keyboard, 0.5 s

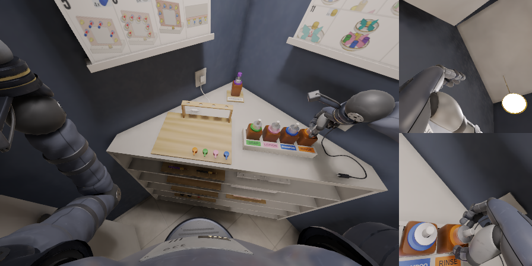R 439 406 338, -1 100 -1, 59 1 81, 39, tips 15 20 125, 24 74 125, 6 73 125, -10 40 63, -22 39 58. L -232 -42 208, 62 -70 35, 67 71 24, 96, tips 15 12 123, 21 -106 124, 4 -106 125, -13 -107 122, -28 -104 102. Camera 1394, 0 78 62, 100 0 0

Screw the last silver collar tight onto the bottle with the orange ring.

R> d1 r1 q37 x26 thumb 0 10 0 index 0 -8 0 middle 0 -7 0 ring 0 0 3 little 0 0 1
